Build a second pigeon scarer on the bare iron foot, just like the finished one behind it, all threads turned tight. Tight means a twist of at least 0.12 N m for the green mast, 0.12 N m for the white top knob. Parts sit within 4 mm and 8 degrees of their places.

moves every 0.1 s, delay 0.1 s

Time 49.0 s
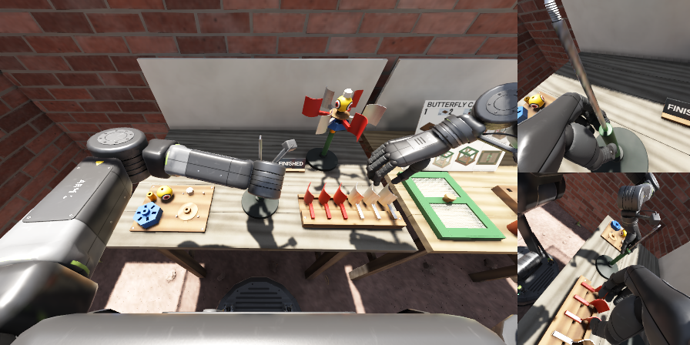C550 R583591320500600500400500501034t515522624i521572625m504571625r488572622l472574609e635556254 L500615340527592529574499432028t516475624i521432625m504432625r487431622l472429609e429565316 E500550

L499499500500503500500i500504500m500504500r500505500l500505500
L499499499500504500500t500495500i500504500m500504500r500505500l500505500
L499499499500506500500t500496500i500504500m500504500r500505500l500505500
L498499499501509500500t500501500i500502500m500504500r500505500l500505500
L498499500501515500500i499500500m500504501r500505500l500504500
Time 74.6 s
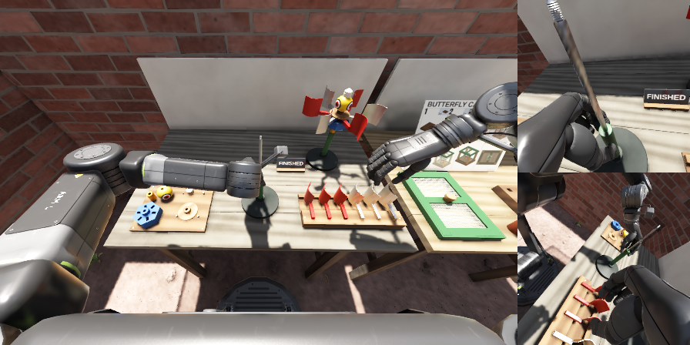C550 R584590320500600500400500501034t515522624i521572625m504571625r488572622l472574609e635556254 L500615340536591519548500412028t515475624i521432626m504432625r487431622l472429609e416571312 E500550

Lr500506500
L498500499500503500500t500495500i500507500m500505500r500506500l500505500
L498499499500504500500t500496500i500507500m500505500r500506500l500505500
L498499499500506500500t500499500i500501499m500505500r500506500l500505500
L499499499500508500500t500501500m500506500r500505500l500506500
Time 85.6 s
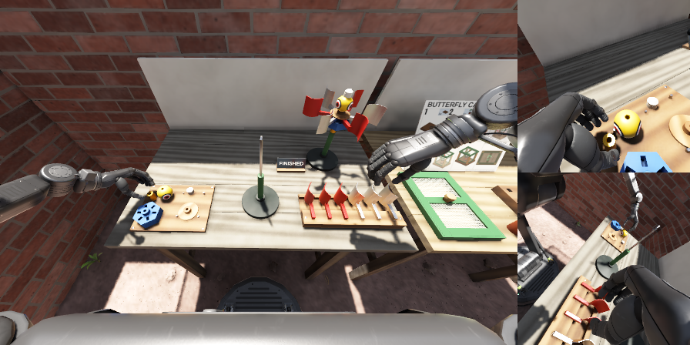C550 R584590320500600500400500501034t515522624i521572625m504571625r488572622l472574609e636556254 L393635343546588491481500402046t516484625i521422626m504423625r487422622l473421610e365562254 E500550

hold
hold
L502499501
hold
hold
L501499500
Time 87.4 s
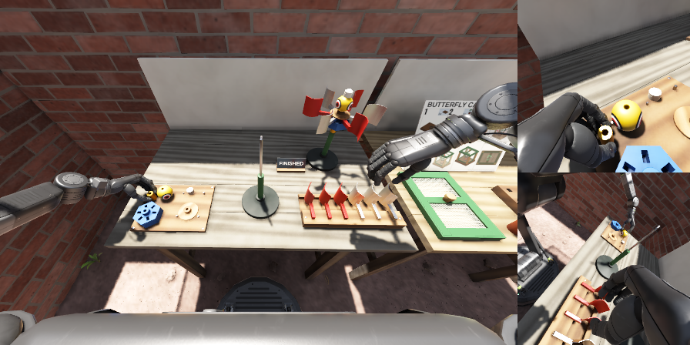C550 R584590320500600500400500501034t515522624i521572625m504571625r488572622l472574609e636556254 L394644343546588491482500402020t515472625i521438626m504437626r487437622l472429610e366566257 E500550

Lt501491498i499505498m501501499l500510500
Lt502484496i499506497m501501498l500511500
Lt502481495i499508497m500504499
Lt501484496i500509497
Lt501485496i500510497m500505498r500501500
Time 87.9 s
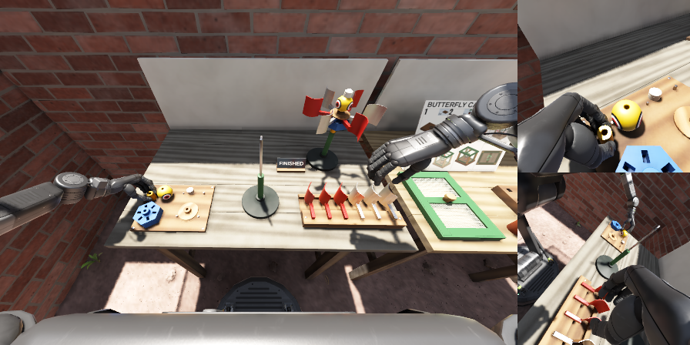C550 R584590320500600500400500501034t515522624i521572625m504571625r488572622l472574609e636556254 L394644343546588491482500402017t515470624i521439626m504437625r487444622l472441610e366566257 E500550

Lt501490497i500508497m501504498
L500495500
L500488500i499508498
L501476500i499507498
L503465499
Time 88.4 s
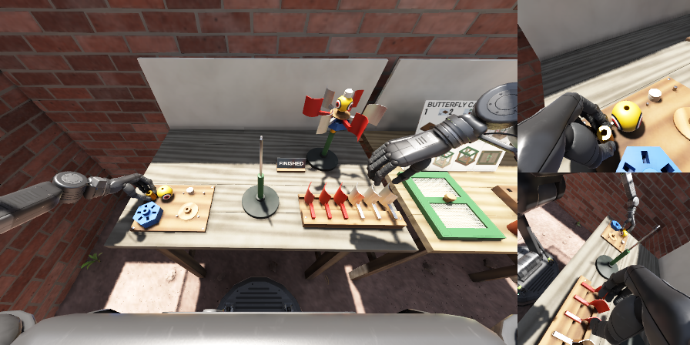C550 R584590320500600500400500501034t515522624i521572625m504571625r488572622l472574609e636556254 L394643343546588491482500402017t515471624i521440626m504437625r487445622l472442610e366565256 E500550

L512451500t501489497
L523443499t501487496i499508497
L539443499t502485496i499509497m500505498
L550449499
L557454499i500510497
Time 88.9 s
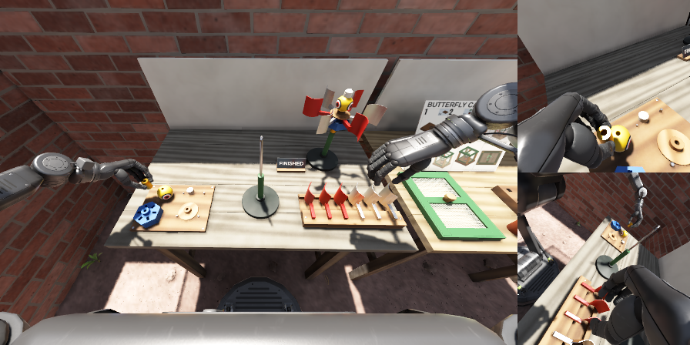C550 R584590320500600500400500501034t515522624i521572625m504571625r488572622l472574609e636556254 L401622343546588492482500402017t515470624i521439626m504437625r487445622l472442610e364558250 E500550

L558455499
L558455499e502494514
L558455499e503493519
L557456499
L558456499
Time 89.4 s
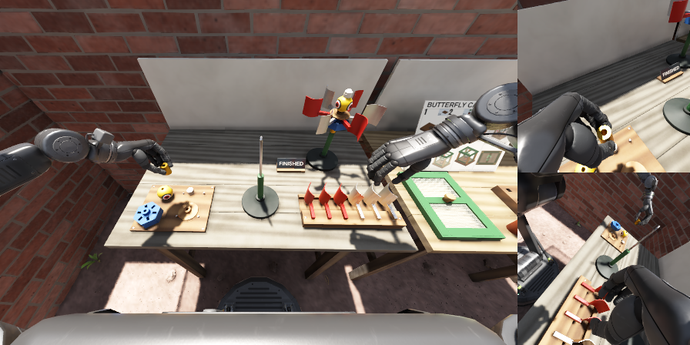C550 R584591320500600500400500501034t515522624i521572625m504571625r488572622l472574609e636556254 L428601343546588492482500402017t515470624i522440626m504437625r487445622l472442610e364555254 E500550

L558455499
L557456499
L557456499
L557456499e522483545
L557456498e527477546
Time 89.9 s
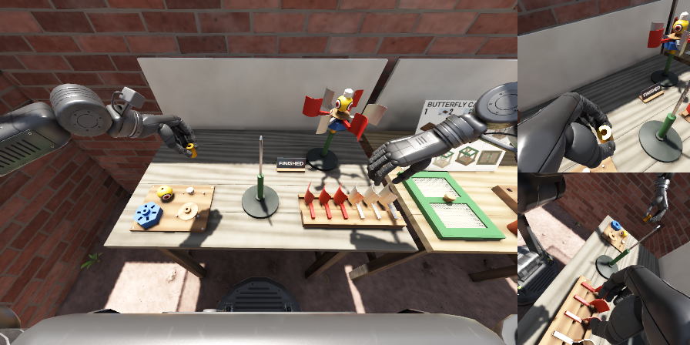C550 R584590320500600500400500501034t515522624i521572625m504571625r488572622l472574609e636556254 L454581342546588491482500402017t515470624i522440626m504437625r487445622l472442610e369552270 E500550

L557456498
L558461498
L562464498
L566477498
L565491498e549481539
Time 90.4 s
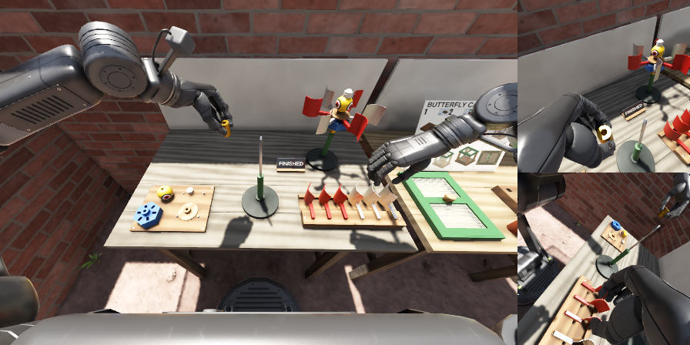C550 R584591320500600500400500501034t515522624i521572625m504571625r488572622l472574609e636556254 L482562342546588491482500402017t515470624i522440626m504437625r487445622l472442610e384541292 E500550

L547505498
L525512498
L505510499
hold
hold
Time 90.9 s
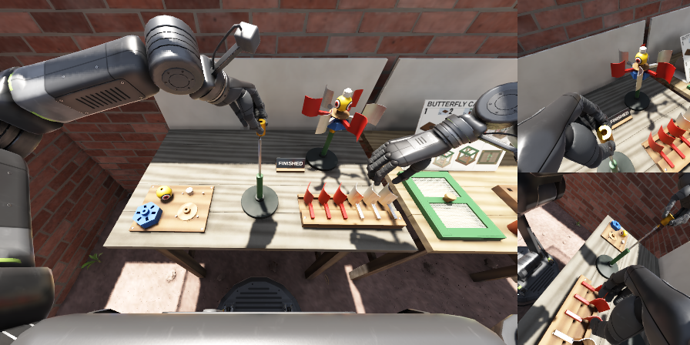C550 R583591320500600500400500501034t515522624i521572625m504571625r488572622l472574609e635556254 L501563341546588491482500402017t515470624i522440626m504437625r487445622l472442610e398538303 E500550

hold
L500499499500501500500
hold
hold
hold
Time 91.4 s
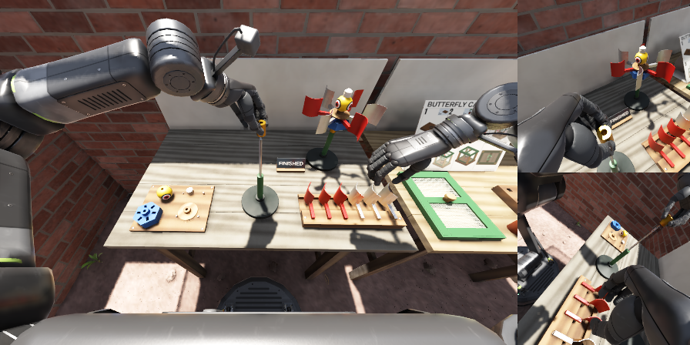C550 R584591320500600500400500501034t515522624i521572625m504571625r488572622l472574609e635556254 L501564341546588491481500402017t515470624i522440626m504437625r487445622l472442610e398538303 E500550

hold
hold
L497499498
hold
L497499498
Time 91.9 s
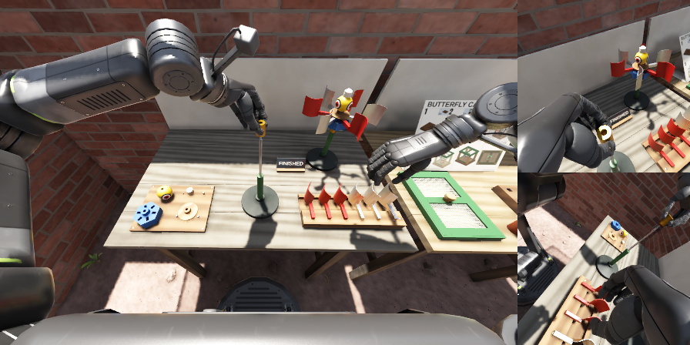C550 R584591320500600500400500501034t515522624i521572625m504571625r488572622l472574609e635556254 L501564341546588491481500402017t515470624i522440626m504437625r487445622l472442610e398538303 E500550

hold
hold
Lt503485496m500506498
L499499499501500501500
L501499498504500502500
L501499498506500503500
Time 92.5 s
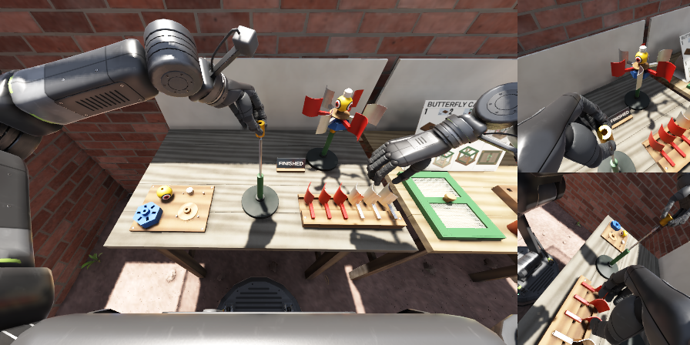C550 R584591320500600500400500501034t515522624i521572625m504571625r488572622l472574609e635556254 L500564341546589491481500402017t516470624i522439626m504438625r487445622l472442610e398538303 E500550

L501501498505500503500
L499503499
L498505499
L498506499
L498505499
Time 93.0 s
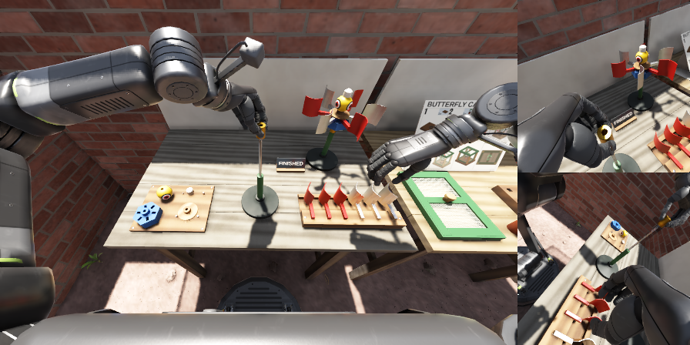C550 R584591320500600500400500501034t515522624i521572625m504571625r488572622l472574609e635556254 L501565341543590496481505402017t516470624i522439626m504438625r487445622l472442610e398538303 E500550

L499505499
L499505499
L499505499
hold
hold
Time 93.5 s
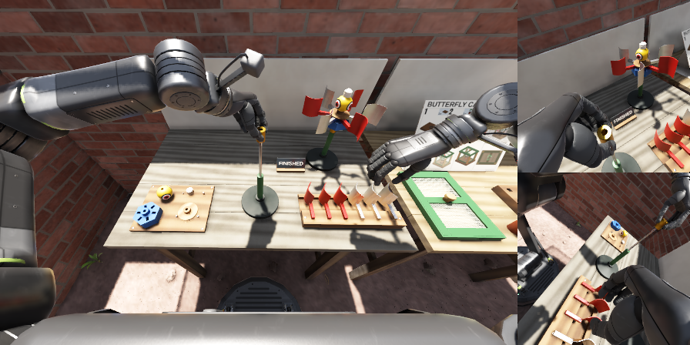C550 R584591320500600500400500501034t515522624i521572625m504571625r488572622l472574609e635556254 L501568341543590496481504402017t516470624i522439626m504438625r487445622l472442610e398539303 E500550

hold
L499503499
L499510499
L499519498t501486496
L498525499
L498532499e497515500
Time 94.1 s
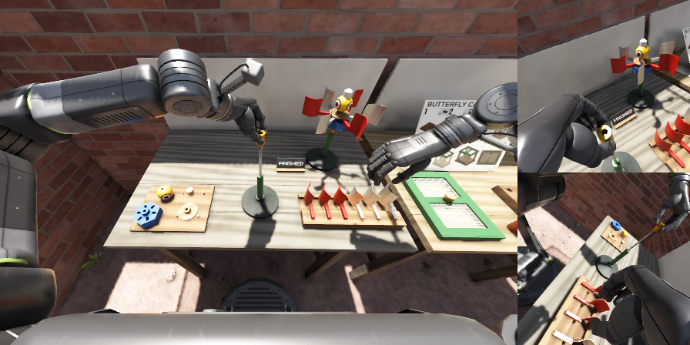C550 R584591320500600500400500501034t515522624i521572625m504571625r488572622l472574609e635556254 L501572341543590496481505402017t516470624i522439626m504438625r487445622l472442610e398541304 E500550

L499537499
L499539499
L499540499
L499540499
L499539499
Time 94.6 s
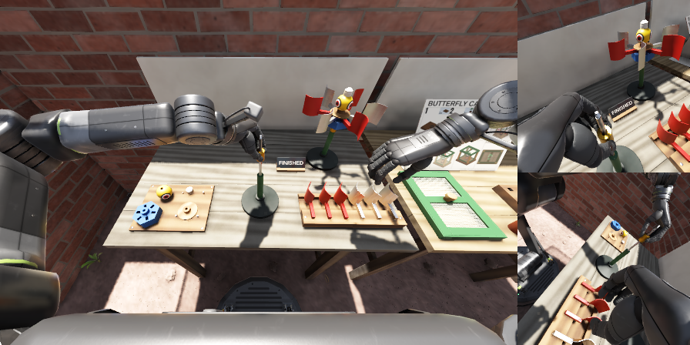C550 R584590320500600500400500501034t515522624i521572625m504571625r488572622l472574609e635556254 L501588341543590496481505402017t516470624i522439626m504438625r487445622l472442610e397550304 E500550

L499533499e499519499
L499525499e500514499
L499515499e499508499
L499508499e501505500
L499503499e500502500
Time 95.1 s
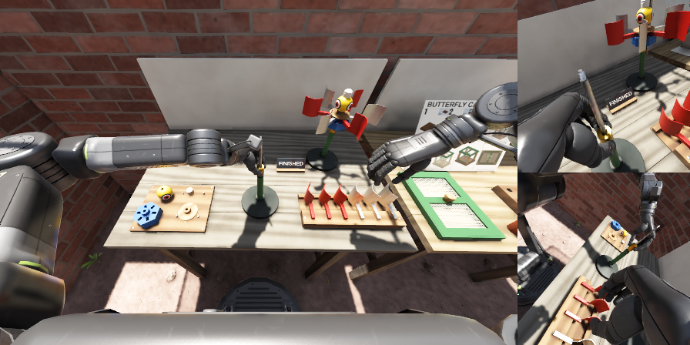C550 R584591320500600500400500501034t515522624i521572625m504571625r488572622l472574609e635556254 L501604341543590496481505402017t516470624i522439626m504438625r487445622l472442610e397559304 E500550

L499501499e500502500
hold
hold
hold
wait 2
Lt500486496
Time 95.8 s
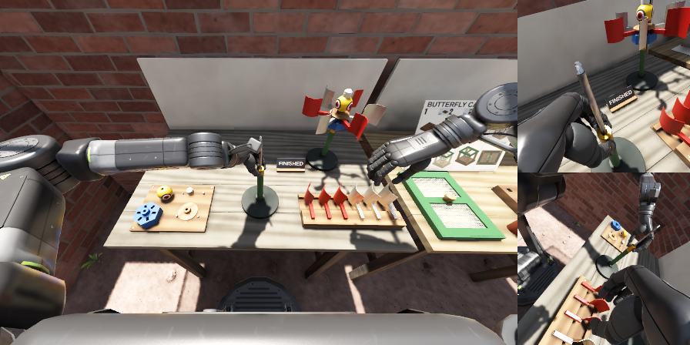C550 R584591320500600500400500501034t515522624i521572625m504571625r488572622l472574609e635556254 L501605341543590496481505402017t516470624i522439626m504438625r487445622l472442610e397560304 E500550

hold
hold
Lt500493499i499505499m500503499
Lt501500500i500499500m500501500
Lt501501500m500499500r500499500l500499500
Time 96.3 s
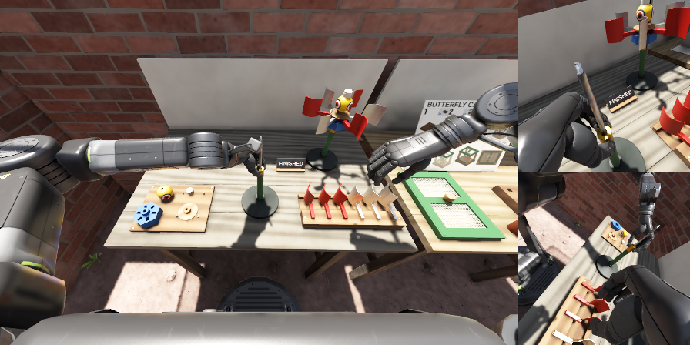C550 R584591320500600500400500501034t515522624i521572625m504571625r488572622l472574609e635556254 L501605341543590496481505402018t515471624i521439626m504438626r487445622l472442610e397560304 E500550

L498499499t501501500i500498500m500498500r500498500l500498500
L497498500t500501500i500498500m500497500r500497500l500497500
L495497500t500502500i500497500m500497500r500496500l500496500
L489495501t500508500i500490500m500492500r500491499l500492500
L482493502t500512500i500486500m500488500r500481500l500485500
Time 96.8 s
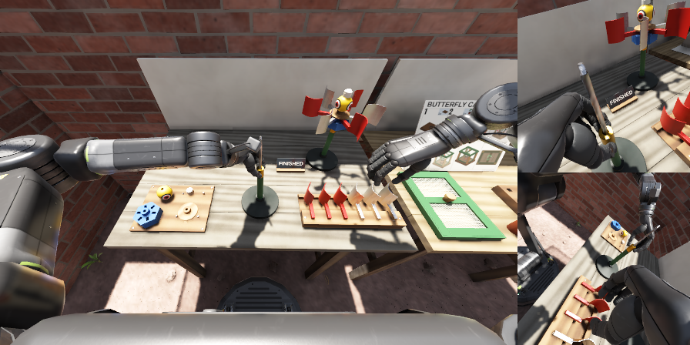C550 R584591320500600500400500501034t515522624i521572625m504571625r488572622l472574609e635556254 L500604341543590496481505402024t516474625i521435626m504434626r487441622l472439610e397560303 E500550

L472490505500499499500t500516500i500483500m500484500r500477500l500479500e478490484
L462489505500498499500t499517500i500483499m500483500r501482501l500479500e471488477
L448494502500495500500t499518499i500483499m500483499r500481500l501483498e464492467
L438501496500492500500t500518499i499484499m500483499r500482499l501486496e458498456
L433509489499489499500t500517499i499487500m500483500r500481499l500485493e459501449
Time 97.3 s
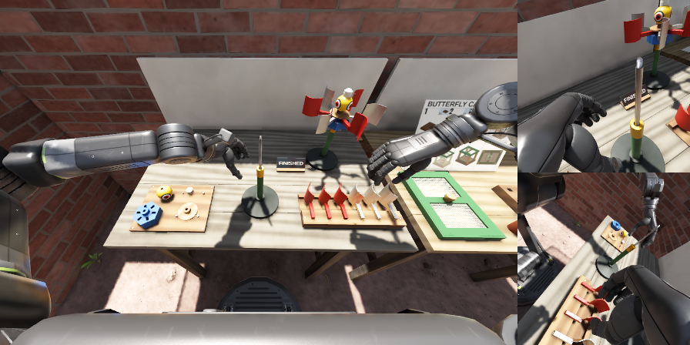C550 R584590320500600500400500501034t515522624i521572625m504571625r488572622l472574609e635556254 L484601343543590498485505401074t515498624i522409626m504409625r488411622l472410609e386556295 E500550

L432515485499487499500i500491500m500487500r500489500l499488494
L434518483499486499500t500505499i500493499r500493500
L434519483499485499500r500496500
L435519483498485499500
L435519484498485499500r500499500
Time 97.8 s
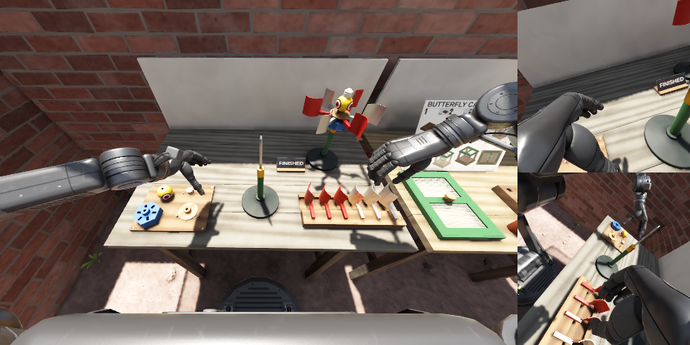C550 R584590320500600500400500501034t515522624i521572625m504571625r488572622l472574609e636556254 L453608337545589506507504400096t515512623i521395624m503394625r487393622l472398604e369557268 E500550

L435519484499485499500
L435520484499485499500
L435520484499485499500
L435520484499485499500
L435519484499485499500
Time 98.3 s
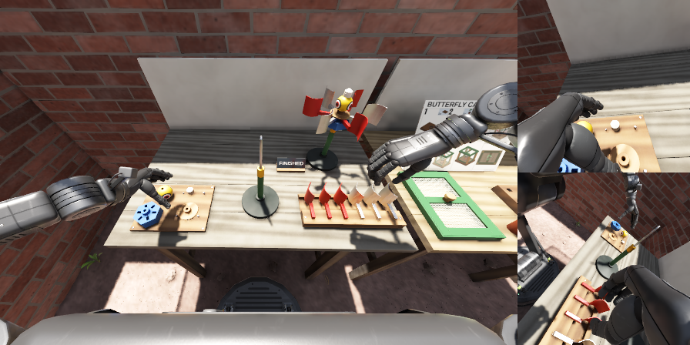C550 R584590320500600500400500501034t515522624i521572625m504571625r488572622l472574609e636556254 L423618330544589515531501405096t515512623i521394624m503394625r487393622l472398603e362554242 E500550

L437521484499486499500e501491464
L449528487499488500500
L464535491500491500500
L481535496
L493528499
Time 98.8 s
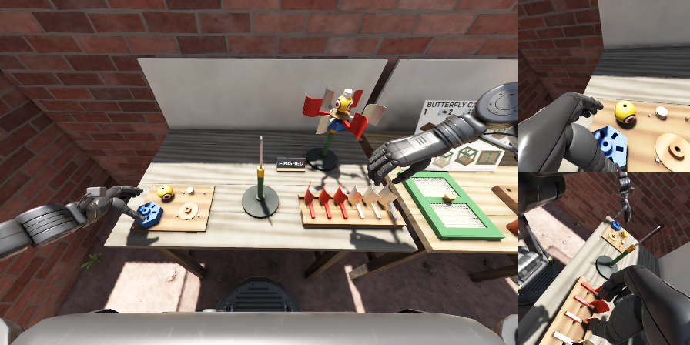C550 R584590320500600500400500501034t515522624i521572625m504571625r488572622l472574609e636556255 L399631324541588523548500413096t515512623i521394624m503394625r487393622l472398603e363551228 E500550

L500516501
L501507501
hold
hold
hold
hold
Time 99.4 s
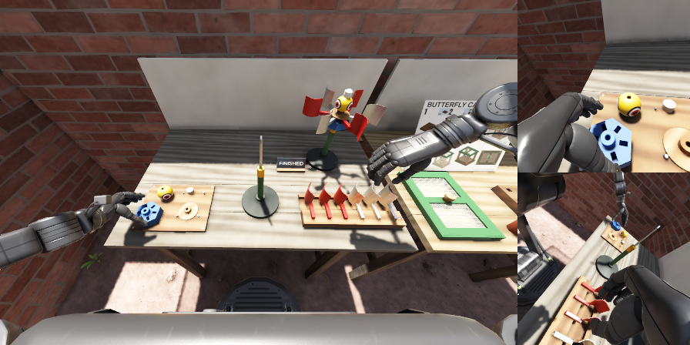C550 R584590320500600500400500501034t515522624i521572625m504571625r488572622l472574609e636556254 L398637323541588523549500413096t515512623i521394624m503394625r487393622l472398603e362553231 E500550

hold
L501500502
hold
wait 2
R489508501 L500506500t500498501i500507501m501503500r500503500l500503502
R476518503 L501513500t500495501i500509501m501505500r500505500l500505503
